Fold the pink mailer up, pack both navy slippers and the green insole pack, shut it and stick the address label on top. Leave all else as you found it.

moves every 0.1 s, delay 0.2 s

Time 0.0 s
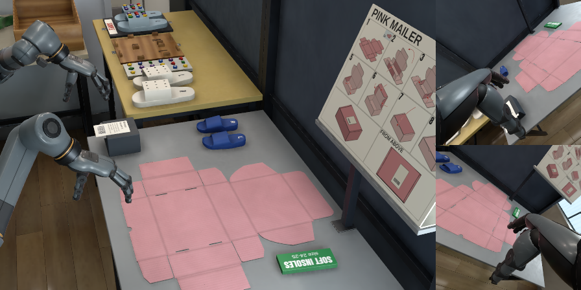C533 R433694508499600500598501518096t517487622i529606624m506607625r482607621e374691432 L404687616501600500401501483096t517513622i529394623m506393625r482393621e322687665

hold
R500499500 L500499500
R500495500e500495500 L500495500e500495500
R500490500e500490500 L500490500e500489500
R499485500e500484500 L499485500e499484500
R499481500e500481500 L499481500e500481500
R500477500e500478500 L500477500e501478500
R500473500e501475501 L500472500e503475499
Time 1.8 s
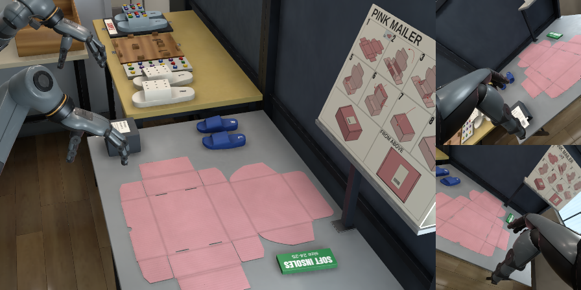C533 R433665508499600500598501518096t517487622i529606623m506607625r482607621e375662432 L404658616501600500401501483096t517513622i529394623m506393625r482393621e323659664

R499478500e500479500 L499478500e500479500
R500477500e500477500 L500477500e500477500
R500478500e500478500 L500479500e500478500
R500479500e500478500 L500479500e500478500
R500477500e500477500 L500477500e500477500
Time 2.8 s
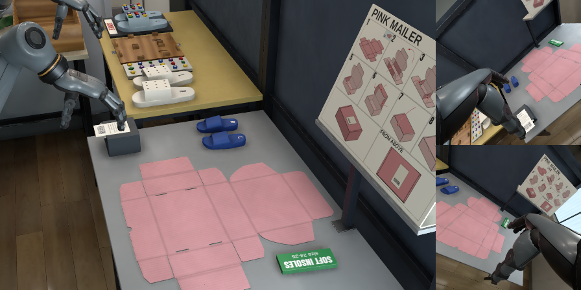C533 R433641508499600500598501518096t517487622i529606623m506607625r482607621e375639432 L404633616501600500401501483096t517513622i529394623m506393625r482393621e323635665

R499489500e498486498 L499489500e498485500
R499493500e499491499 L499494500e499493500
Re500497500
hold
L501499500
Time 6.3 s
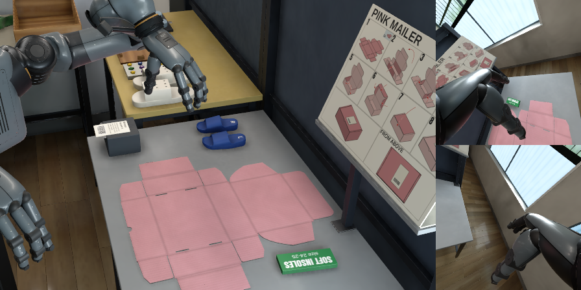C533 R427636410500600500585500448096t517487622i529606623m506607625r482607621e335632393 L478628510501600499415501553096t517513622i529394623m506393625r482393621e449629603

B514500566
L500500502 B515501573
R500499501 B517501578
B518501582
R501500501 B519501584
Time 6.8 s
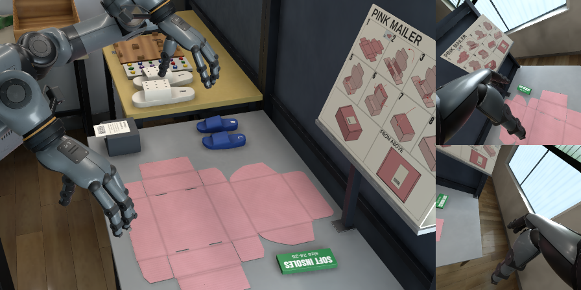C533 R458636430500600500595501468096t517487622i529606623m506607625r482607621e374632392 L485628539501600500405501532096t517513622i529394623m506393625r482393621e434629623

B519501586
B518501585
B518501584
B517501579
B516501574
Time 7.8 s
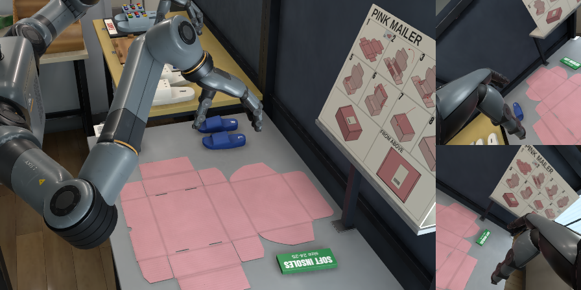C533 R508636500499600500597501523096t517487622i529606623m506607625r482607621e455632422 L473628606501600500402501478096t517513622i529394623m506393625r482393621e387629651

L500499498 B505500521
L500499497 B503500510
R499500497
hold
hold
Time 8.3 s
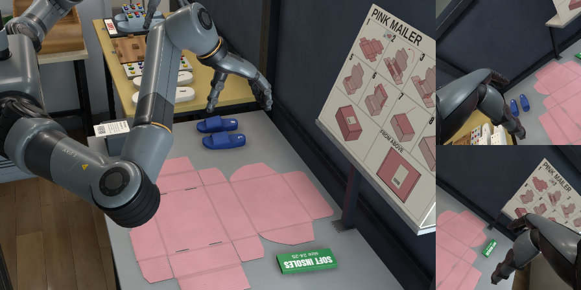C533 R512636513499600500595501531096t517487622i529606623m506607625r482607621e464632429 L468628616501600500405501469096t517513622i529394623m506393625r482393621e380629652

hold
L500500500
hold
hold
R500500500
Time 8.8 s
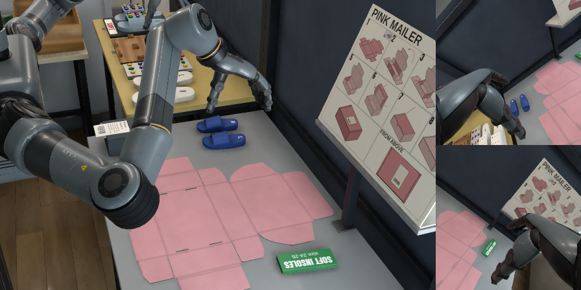C533 R511636512499600500595501531096t517487622i529606623m506607625r482607621e463632428 L468628615501600500405501470096t517513622i529394623m506393625r482393621e380629652

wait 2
Lm500502500
Lm500519499r501511501
Lm500544486r504542495
Li500501500m500555464r505563468
Lm500541458r504551450
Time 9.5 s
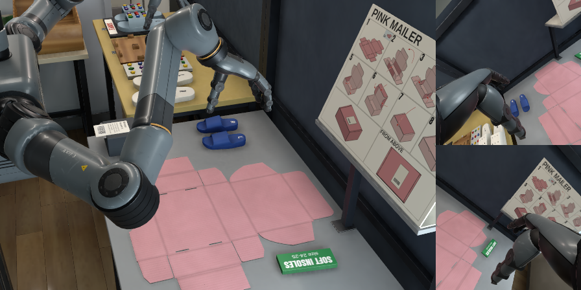C533 R512636512499600500595501531096t517487622i529606623m506607625r482607621e463632428 L468628615501600500405501470086t517513622i529394624m506427617r485423620e380629652

Lm500518469r501523457
Lr500504479
Lm500502494r500501493
Lm500500496r500500495
Rm500498500 Lr500499496
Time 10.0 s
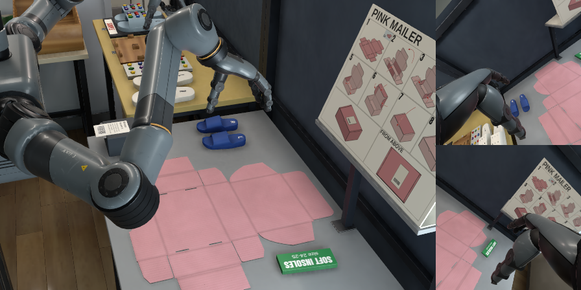C533 R511636512499600500595501531096t517487622i529606623m506607625r482607621e463632428 L468628615501600500405501470071t517513622i529395624m506457577r487461570e380629652

Rm500481499r501490501
Rm500456486r504458495
Ri500499500m500445464r505437468
Rm500459457r504449449
Rr501477454
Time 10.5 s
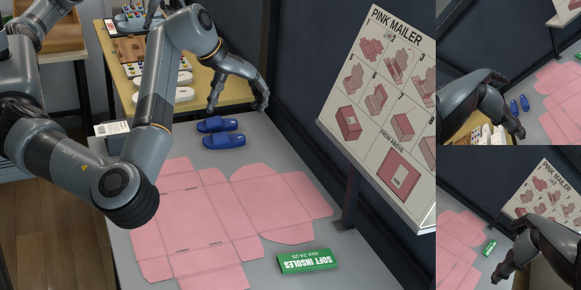C533 R511636512499600500595501531075t517487622i529605624m506553600r487551603e463632428 L468628615501600500405501470071t517513622i529395624m506456575r487460567e380629652

hold
Rm500499494
Ri500499501m500500495r500500498
R493515497501493500500t500506502i499489502 L502514493500502500500
R482539494502483499500t500511502i498484500 L504536482501506500500
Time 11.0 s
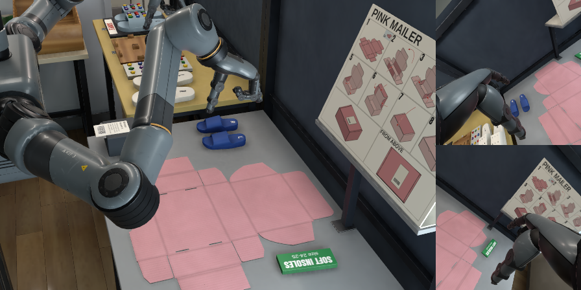C533 R511636512499600500595501531071t517487622i529605624m506544576r487540568e463632428 L468628615501600500405501470071t517513622i529395624m506456575r487460567e380629652

R475554491502477498500t500512501 L506549475502509500500
R473556489503476498500t500511499i499490492 L506551473502510499500
R478545492502480499500t500510494 L504541478501508499500
R487527496501489500500t500512487i500496493 L502524488
R495513499500495500500t500505493i500496493 L502512496500502500500
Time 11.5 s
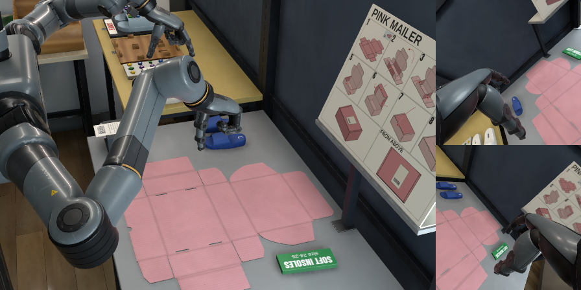C533 R499661508502600505576496565041t517506621i527584618m506544575r487540567e444643413 L471651603502600503401502484071t517513622i529395623m506456575r487460567e380638652

R497509500500496500500t500503493 L502509498
R496509499501496500500t500501500i500498499r500500499 L501508496500501500500
R495509498501497500500t500507499i499495500m500500498r500500497 L500507495500501500500
R496509497500497500500t500501500i500499500m500501500r500500499e496511501 L500507495501502500500
R496508498500496500500t500503499i500497498m500500499r500500499e496516502 L501507496
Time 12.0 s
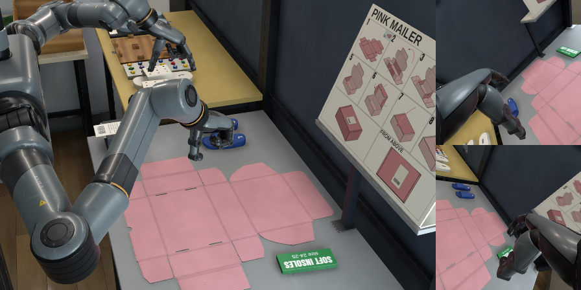C533 R497666508502600506571495570030t517514613i527578613m506544574r487540565e439647411 L471656601501600503401502486071t517513622i529395623m506456575r487460567e380640652

R497508499500496500500t500505499i500495498m500500497r500500497e497529507 L501508497500501500500
R498508499500496499500e499561525 L501508497500501500500
R497509499500497500500t500497498i500504500m500500502r500500502e498585547 L501508496500502500500
R495510498500497501500e494579557 L501507496
R495509499500497501500e492557553 L501508497500501500500
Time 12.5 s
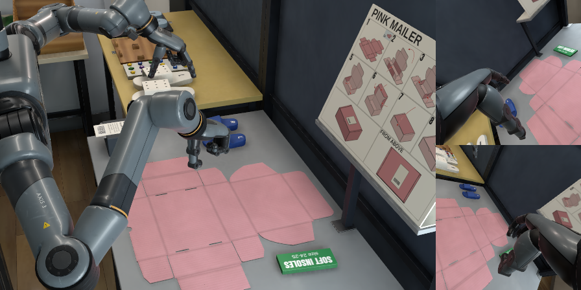C533 R495670507502600507566493575025t517518612i526574611m506544572r487540563e438672422 L472660600501600504401502489071t517513622i529395623m506456575r487460567e380642652

R495510499499496500500e490543549 L501508496500502499500
R492515498499493500500e481543558 L501513493500503499500
R489522497500491500500e471541564 L502520490501503500500e505519496
R487527496501489500500e467530554 L503524489501504500500e507523495
R487528496500488499500e468518533 L503524488501504500500e504518496
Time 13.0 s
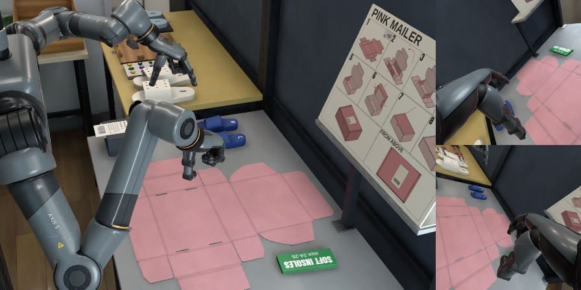C533 R492678506501600509558492581033t517513610i527580611m506544575r487540567e429699453 L473667596502600504400502493071t517513622i529395623m506456575r487460567e382646651

R485533495500486499500e466509503 L503530485501505500500
R479545493502480499500e459500468 L505541478501508500500
R474554490503476499500e454496460 L506550474502509499500
R473558489503475499500e456495474 L506553473502509499500
R473559490503474498500e462495485 L506554474501510499500
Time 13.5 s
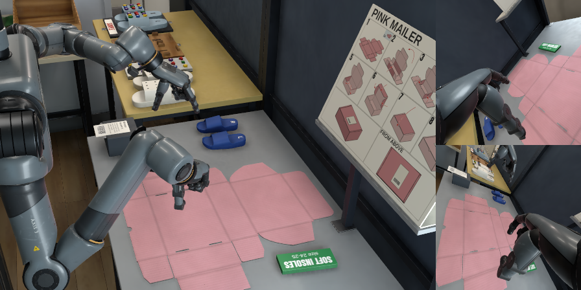C533 R482699504500599512529489595033t517513610i527580611m506544575r487540567e408703451 L475686587503600506400502505071t517513622i529395623m506456575r487460567e385658647

R473559492503474498500 L507554474501510499500
R475557493503477499500 L506554475501509499500
R479555493502481499500 L506554476501509500500
R486552494501486499500e492497497 L504553480501508500500
R493549496501493500500e496500502 L502552489501505499500
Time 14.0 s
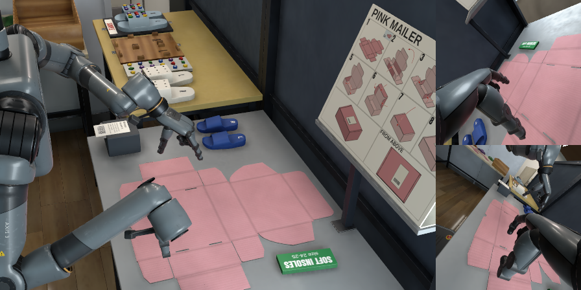C533 R468730500497599516486483598033t517513610i527580611m506544575r487540567e393700444 L478715573504600509403502522071t517513622i529395623m506456575r487460567e388673639

R497538499e498501503 L500550498
R499519500e499501502 L499548503
L498544505
R500499500 L498538504
R500499500500499500500 L498532502
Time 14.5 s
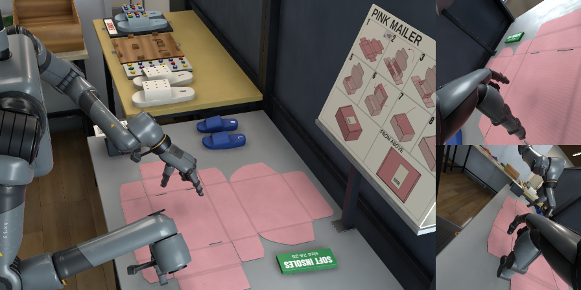C533 R466746499496598517480482596033t517513610i527580611m506544575r487540567e392700445 L478744571505599509404503527071t517513622i529395623m506456575r487460567e385682633

L499525502500501500500
L500516501
L499511501
Lt500497501i500499500
L499511502
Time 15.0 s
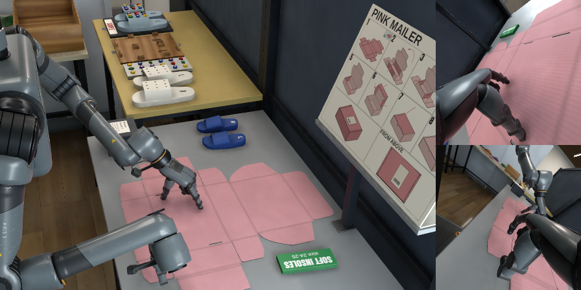C533 R466746499496598517479482596033t517513610i527580611m506544575r487540567e392700445 L479750571506599509404504527073t516515621i529395624m506456575r487460567e384685630

Lt501496502
L498511502
Lt502495502
R503500501 Lt502494502i500499499
hold
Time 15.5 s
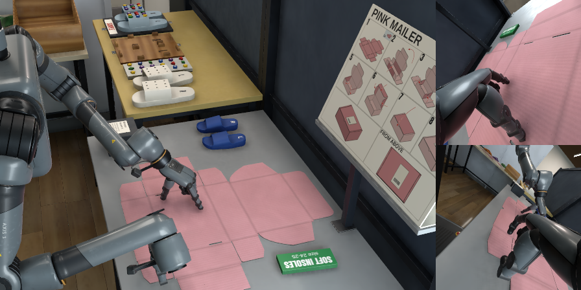C533 R466746499496598517479482596033t517513610i527580611m506544575r487540567e392700445 L479750571506599509404503527073t516515621i529395624m506456575r487460567e384685630

Lt502494502i500499499
Lt502493503
Li500501501
Lt503492503i500504502
Li500505502
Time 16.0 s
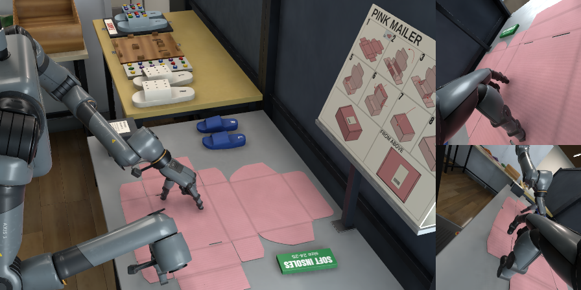C533 R466746499496598517479482596033t517513610i527580611m506544575r487540567e392700445 L479750571506599509404503527073t516515621i529394623m506456575r487460567e384685630

R502502501 Lt503492503i500506501
R501510502
R500518503 Lt503491503i499507501
R500519503 Lt503490503i499508502
R500514503 Li499511503
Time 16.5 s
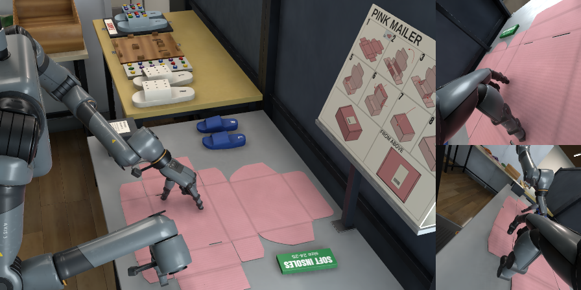C533 R466750500496598517479482596033t517513610i527580611m506544575r487540567e392700446 L479750571506599509404504528073t516515621i529395623m506456575r487460567e384685630

R498508508 Lt503490504i498513504
R497504514 Lt503490504i498515504
R497501512 Lt503489504
R498497509500500500500
R498491508498500500500
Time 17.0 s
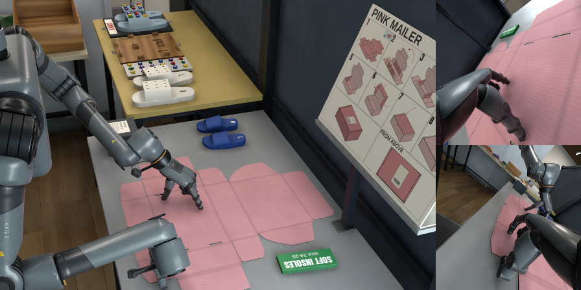C533 R465752503497599516479484596035t517511610i527580611m506544575r487540567e392701447 L479750571507599509404504528072t516515621i529397624m506456575r487460567e384685630

R498485509495500499500t500503499 Lt504487504
R498482510493500498500t500504498e500501502 Lt505487503
R498482512493500498500t500505498e502502504 Lt505486503
R498483515493500499500 Lt505486504
R498486515495500499500t500506498 Lt505486504
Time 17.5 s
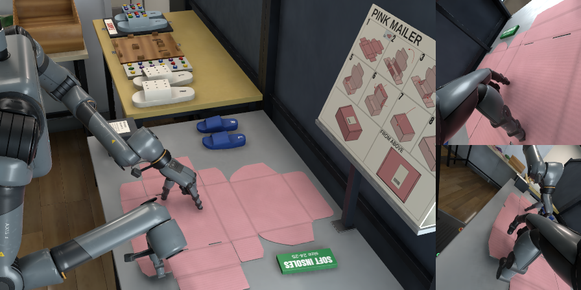C533 R464745505500600506479494598036t517510611i527580611m506544575r487540567e392701447 L479750571507599509404504528071t516515621i529398625m506456575r487460567e384685630

R502498499501499501500
R507511482507499503500t499507497 Lt505486504
R509523480511500503500
R505528488512500503500t500499500
R499518505508500502500t500497501
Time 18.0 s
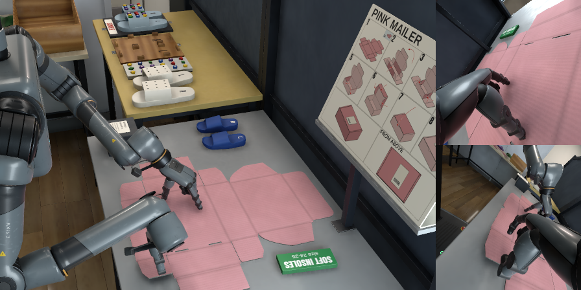C533 R465747502498599510479490597029t517516609i527580611m506544575r487540567e392700446 L479750571507599509404504528070t517514622i529398625m506456575r487460567e384685630

R496501519e496503510
R495485522t500498501
R494475523
R494474522
R493477524
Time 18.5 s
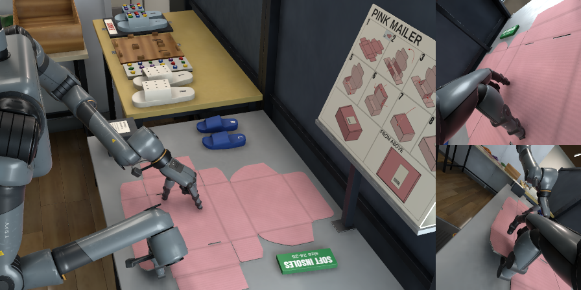C533 R463744510497598517479483596033t517512610i527580611m506544575r487540567e391701449 L479750571507599509404504528069t517512622i529399625m506456575r487460567e384685630

R492482528
R491488532
R491497533t500501500e499504514 Lt506487504
R491506531e498504515
R492514528e500502509
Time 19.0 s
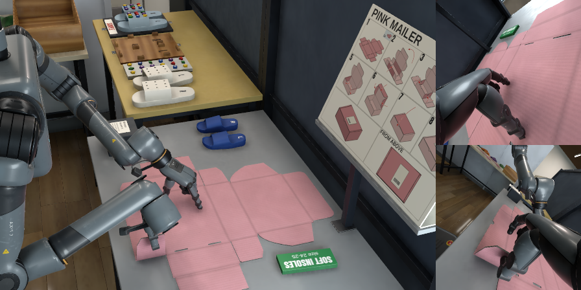C533 R458737524497598517479483596033t517512610i527580611m506544575r487540567e391703453 L479750571507599509404504528068t517512622i529399625m506456575r487460567e384685630

R494519523e506500496 Lt506488503
R497516513e507499493
R501508504e504500496 Lt506489503
R510494493e505500497
R521483484
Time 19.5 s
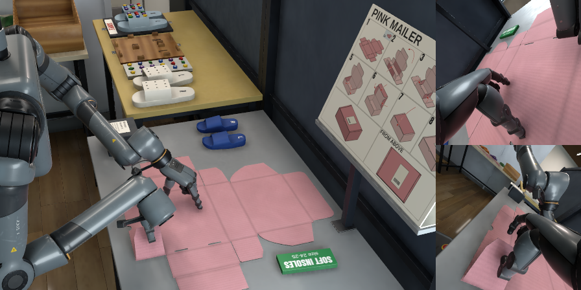C533 R456743533497599517479483596032t517513610i527580611m506544575r487540567e393703454 L479750571507599509404504528068t517512622i529399625m506456575r487460567e384685630

R535484481
R547491482
R554496486
R557499490
R559500493e547496512 Lt506489503
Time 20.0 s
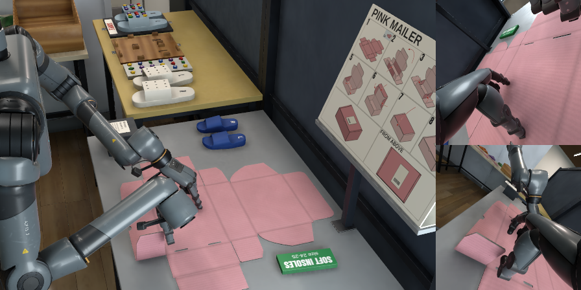C533 R474737524497598517479483596032t517513610i527580611m506544575r487540567e408703452 L479750571507599509404504528068t517512622i529399625m506456575r487460567e385685630

R560500495e548493515
R559501497
R560501496
R560501496
R558503496 Lt506490503
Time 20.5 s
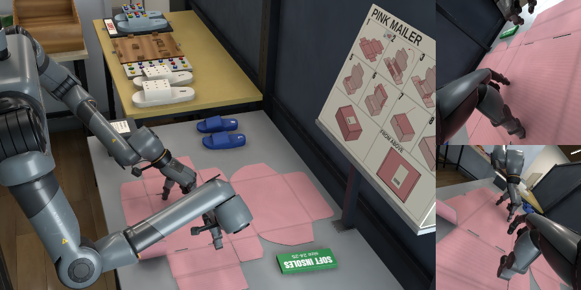C533 R509737520496598517479483596032t517513610i527580611m506544575r487540567e435698458 L479750571507599509404504528068t517512622i529399625m506456575r487460567e384684630

R544514497
R528525499
R513522499 Lt505490503
hold
hold
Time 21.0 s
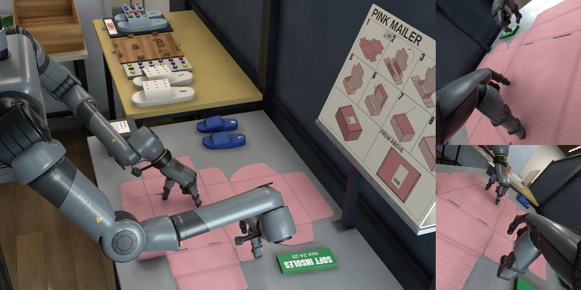C533 R526744518496598517479483596032t517513610i527580611m506544575r487540567e453689466 L479750571507599509404504528069t517513622i529399625m506456575r487460567e384684630

hold
R501502501
hold
R501507500500501500500 Lt505491502
R500517500
R498523500500501501500
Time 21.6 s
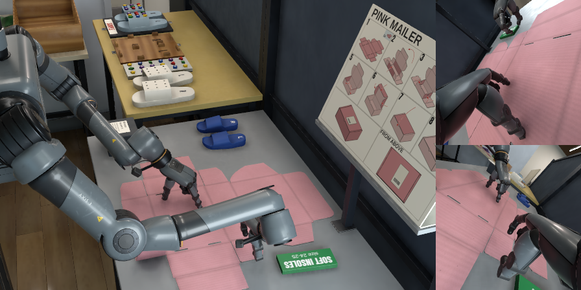C533 R526745518497599517479483596032t517513610i527580611m506544575r487540567e452689466 L479750571507599509404504528069t517513622i529399625m506456575r487460567e384685630

R499520502
R500513505500501500500 Lt505491503
R498506511 Lt505492502
R496502513t500499500
R498499510
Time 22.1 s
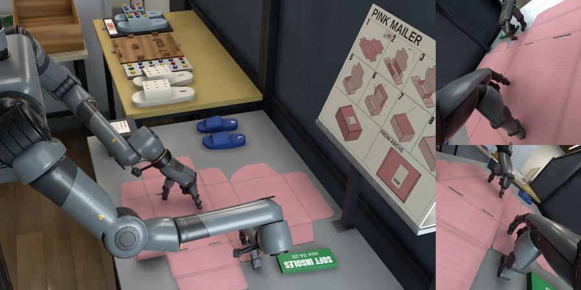C533 R524753520497599517481483597032t517513610i527580611m506544575r487540567e452689468 L479750571507599509404504528069t517513622i529399625m506456575r487460567e384684630

R498495508499500500500t500501500
R499488507496500499500 Lt505493502
R498483509494500499500t501504499
R498482511493500499500
R497484513492499499500t501505498
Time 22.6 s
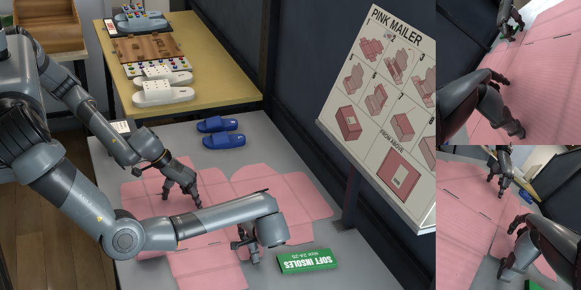C533 R524748522499599511481489598036t517509611i527580611m506544575r487540567e450691467 L479750571507599509404504528069t517513621i528400625m506456575r487460567e384685630

R496485515493499499500t501505498
R499492508t501506498 Lt505494502
R504506489505500502500
R507519479510500503500 Lt505494501
R506528484512500503500t500501499
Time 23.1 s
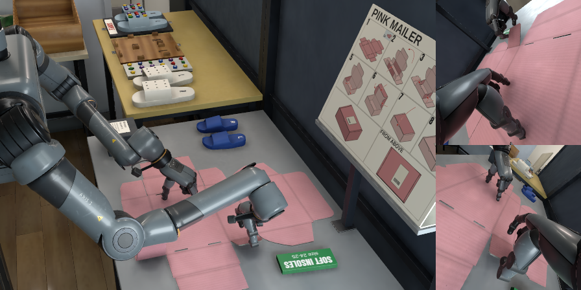C533 R523742524500600502480498598033t517512610i527580611m506544575r487540567e451690467 L479750571507599509404504528069t517513621i528400625m506456575r487460567e385685630

R502523498510500502500t500498500 Lt505494501
R497508514t500497501
R495490521 L497513502
R494478524
R492474528
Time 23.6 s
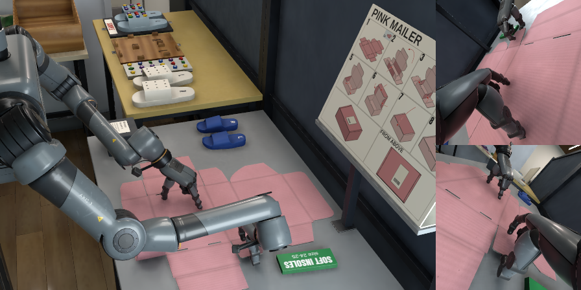C533 R524750522497599517481483597034t517511610i527580611m506544575r487540567e451690468 L479750572507599509404504528069t518513621i528400625m506456575r487460567e384684630

R490477532t501504499 L497514501t502495501
R488485537t501505499 Li499507501
R489493539t501504499 L497514501t502495501
R492497535t501503500
R491505532 Lt501495501
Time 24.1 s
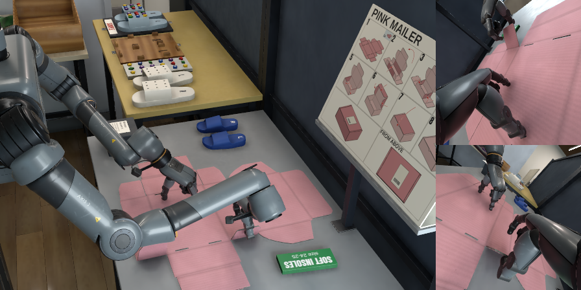C533 R519738536497599517480483597033t517513610i527580611m506544575r487540567e449692472 L479750571507599509404504528067t519512621i528402626m506456575r487460567e384685630

R492513529
R494520524t500500501e501499509
R496520517e502498504 L498514501t500495501
R499514508
R500501497t499499500
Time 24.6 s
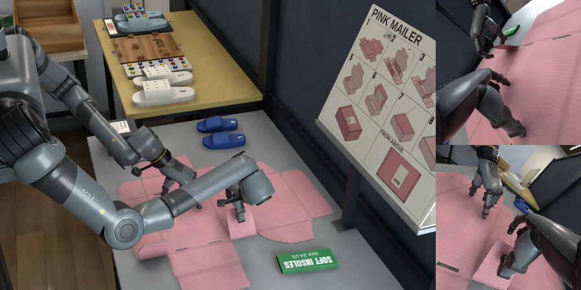C533 R515743552497599517480483597031t518514610i527580611m506544575r487540567e449692478 L479750571506599509404504527067t518512621i528402625m506456575r487460567e384685630

R500486482 Lt500495501
R493481470
R479486464 L497514502
R466494464 Lt499495501
R460498464t500499500
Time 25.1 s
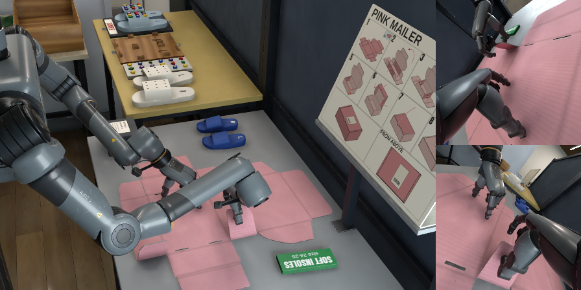C533 R510738542498598517481483597032t517513611i527580611m506544575r487540567e443696468 L479750571507599509404504527067t518512621i528402626m506456575r487460567e384685630

R466499459
R483501451
R499502444 Lt499495501i499508502
R509502441e493494476
R514502440e498493479
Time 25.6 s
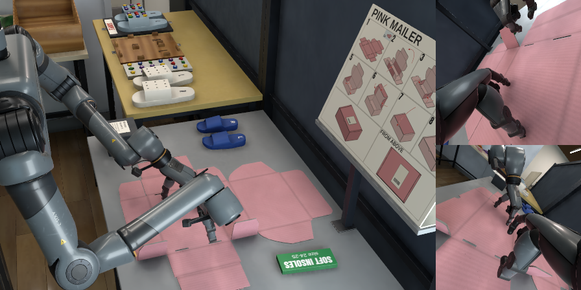C533 R495737521498598517481483597033t517512611i527580611m506544575r487540567e426699450 L479750571507599509404504527067t518512622i528402625m506456575r487460567e384685630

R515503440 Li499507501
R514509448
R510521463 Li500506501
R507525479 Lt499496500
R504516492 Li500505501
